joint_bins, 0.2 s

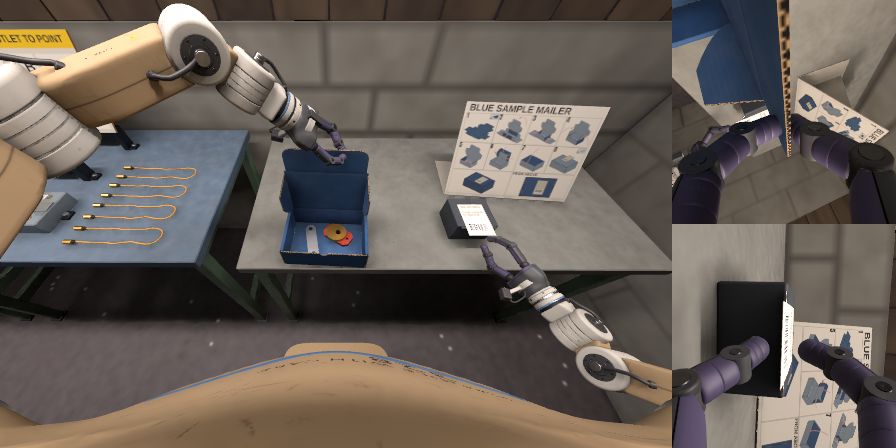R joints -4 63 -59 83 49 21 67, 398 -418 881, 93 34 -13, 13 0 99, 19, tips 0 -18 146, 0 17 147. L joints 93 16 -82 75 -56 5 -39, 522 -15 1088, 26 -63 -73, 93 -5 37, 0, tips 0 7 145, 0 -8 146. Torso joints 552. Base. Head 0 54. Camera 91 -2 1411, 58 0 -81, 0 -100 0

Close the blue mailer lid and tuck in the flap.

128 128 128 128 128 128 128 39 128 128 128 128 128 128 128 128 128 128 128 128 128 0 128 121 122 128 136 119 128 128 128 128 128 128
